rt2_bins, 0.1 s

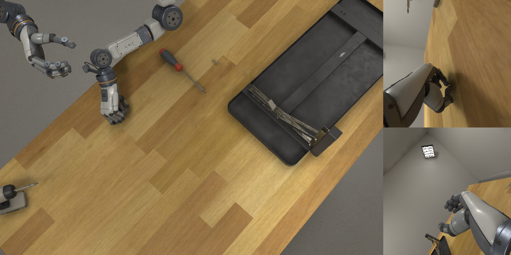R 466 -1 396, 22 98 0, 98 -22 0, 40, tips 15 19 124, 21 74 125, 4 75 126, -12 75 122, -28 77 109. L 486 67 4, 24 52 -82, -91 41 -1, 1, tips 17 -34 107, 19 -55 109, 7 -44 68, -10 -41 61, -22 -41 55. Camera 956 315 1205, -33 -2 -94, 4 100 -3

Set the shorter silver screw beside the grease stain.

0 128 128 128 128 128 128 148 128 128 128 128 128 128 128 128 128 128 128 128 128 128 128 128 128 128 128 128 128 222 128 126 129 128 129 128 128 129 129 128 129 129 128 128 128
